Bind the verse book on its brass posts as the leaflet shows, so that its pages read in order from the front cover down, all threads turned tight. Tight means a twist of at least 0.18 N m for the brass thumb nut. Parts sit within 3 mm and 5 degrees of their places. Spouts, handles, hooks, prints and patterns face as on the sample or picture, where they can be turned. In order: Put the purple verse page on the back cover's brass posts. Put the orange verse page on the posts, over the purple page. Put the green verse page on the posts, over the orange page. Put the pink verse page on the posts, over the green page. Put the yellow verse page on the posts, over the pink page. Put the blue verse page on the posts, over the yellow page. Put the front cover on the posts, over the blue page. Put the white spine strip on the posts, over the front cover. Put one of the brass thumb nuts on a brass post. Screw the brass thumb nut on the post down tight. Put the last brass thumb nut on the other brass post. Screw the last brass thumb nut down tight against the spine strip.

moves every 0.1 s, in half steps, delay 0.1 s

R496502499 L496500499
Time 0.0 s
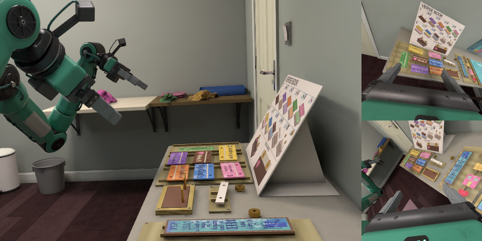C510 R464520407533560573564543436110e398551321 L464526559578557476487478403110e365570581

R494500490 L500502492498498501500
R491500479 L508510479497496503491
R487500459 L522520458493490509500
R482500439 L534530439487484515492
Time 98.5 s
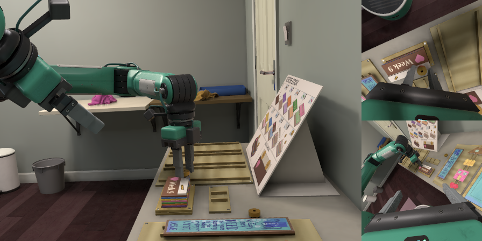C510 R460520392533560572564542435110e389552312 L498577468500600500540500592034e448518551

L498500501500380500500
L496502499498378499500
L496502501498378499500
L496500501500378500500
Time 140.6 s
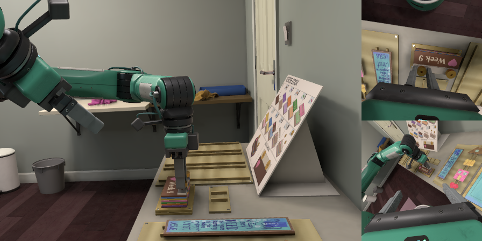C510 R460520392533560572564542436110e389552312 L496577448500600500523500597025e455521535

L500506500502612499510
L500504500502572499509
L498500499
L496496501500504500500
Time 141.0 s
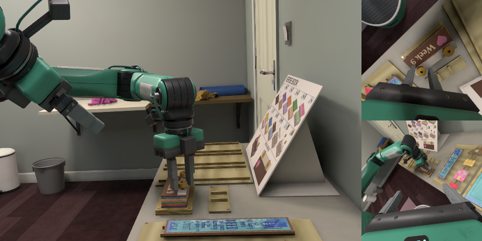C510 R460520392533560572564542435110e389553312 L496578448500600500584500555034e455519535

hold
hold
hold
hold
hold
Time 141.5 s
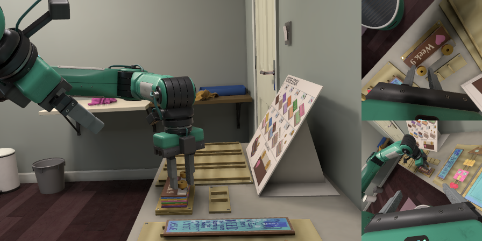C510 R460520392533560572564542435110e389552312 L496577448500600500584500555034e455519535

L498500499500450500500
L498500499500400500500
L498500501498382499500
L498500501499380498500
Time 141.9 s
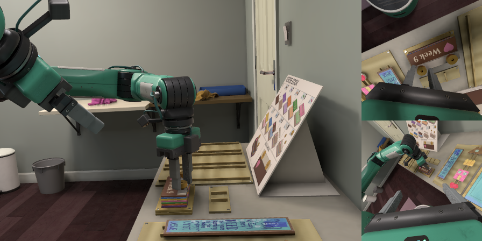C510 R460520392533560573564542436110e389552312 L496577448500600500540500592034e455521535

L496502501500378500500
L496502499500378500500
L498500499498378499500
L498500501498380499500
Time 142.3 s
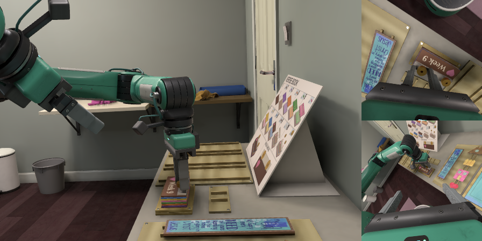C510 R460520392533560572564542436110e389552312 L496577448500600500463500593034e455522534

L496500501498380499500
L496500501500378500500
L498500499500378500500
L498502501500378500500
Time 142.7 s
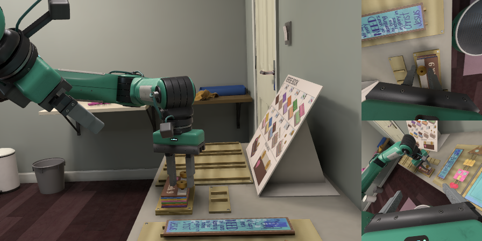C510 R460520392533560572564542436110e389552312 L496577448500600500402500519034e454525534

L496500501498378499500e504514478
L496500501498380499500
L498500501500378500500
L498502499500378500500
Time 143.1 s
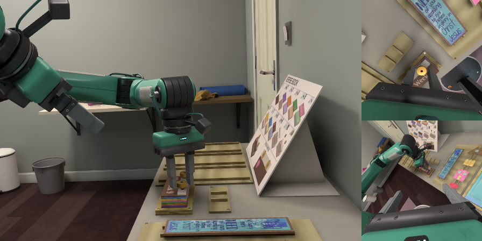C510 R460520392533560572564542436110e389552312 L496577448500600500424500435034e454527534

L498500499501380498500
L496502501500380500500
L496500501498378499500
L498500499498378499500
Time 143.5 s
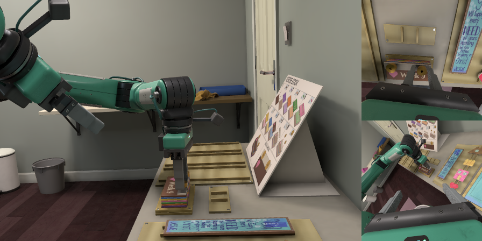C510 R460520392533560572564542436110e389552312 L496577448500600500492500400034e454529534

L498500499500378500500
L496500499500378500500
L496500501500380500500
L496502501500380500500
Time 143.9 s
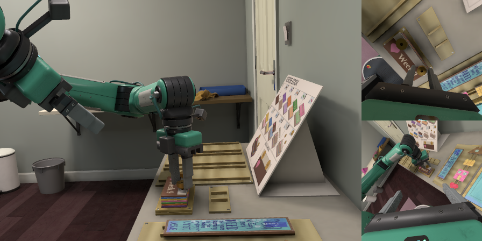C510 R460520392533560572564542436110e389552312 L496577448500600500573500432034e453533533

L498500501500378500500
L498500501500386500485
L498502499500428500500
hold
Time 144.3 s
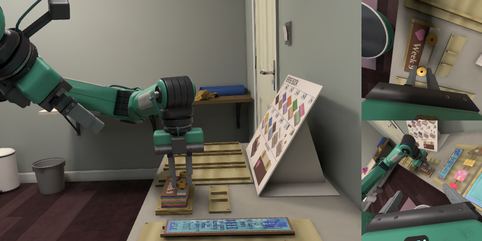C510 R460520392533560572564542436110e389552312 L496577448500600500600500509025e452537532

hold
L498502501500508500500
L498504501500550500500
L498504499500596500500
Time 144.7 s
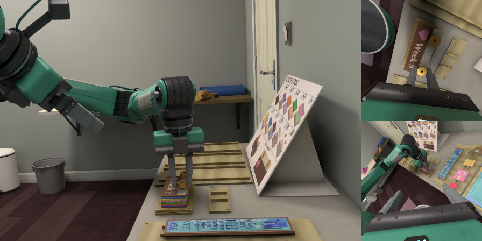C510 R460520392533560572564542436110e389552312 L496577448500600500600500507025e452537531

L498504499500616500500
L498504499500622500500
L496504501500624500500
L496504501500622500500
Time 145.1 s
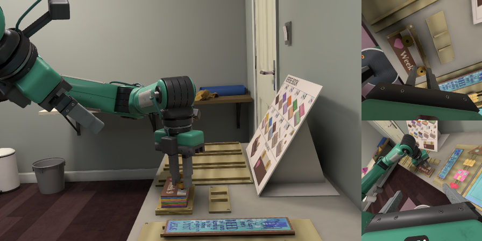C510 R460520392533560572564542436110e389552312 L496577448500600500563500422025e453533533

L496504501502622501500
L496504501502624501500
L496504501502624501500
L496504501502624501500
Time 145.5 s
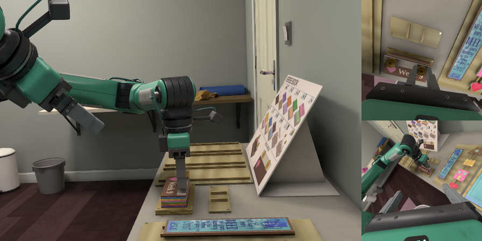C510 R460520392533560572564542436110e389552312 L496577448500600500479500402025e454529534

L496504501502624501500
L498504501502622501500
L497504503502622501500
L497504503500624500500
